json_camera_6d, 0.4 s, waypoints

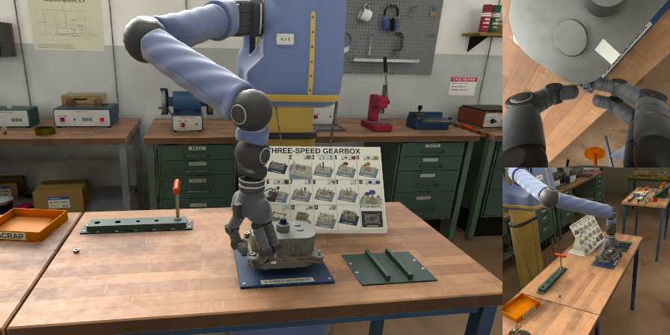R -4 218 909, -3 95 31, 67 24 -70, 22, tips 0 -23 158, 15 21 160, -15 21 160. Base. Camera 552, 2 -95 -31
{"arm": {"position": [-0.004, 0.218, 0.909], "rotation": [0.740, -0.188, 0.645, 0.672, 0.244, -0.699], "gripper": 0.022, "thumb": [0.000, -0.023, 0.158], "index": [0.015, 0.021, 0.160], "middle": [-0.015, 0.021, 0.160]}, "base": [0.000, 0.000, 0.000]}

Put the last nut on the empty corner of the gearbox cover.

{"arm": {"position": [-0.006, 0.186, 0.899], "rotation": [0.740, -0.189, 0.645, 0.672, 0.243, -0.700], "gripper": 0.022, "thumb": [0.000, -0.023, 0.158], "index": [0.015, 0.022, 0.160], "middle": [-0.015, 0.022, 0.160]}, "base": [0.000, 0.000, 0.000]}
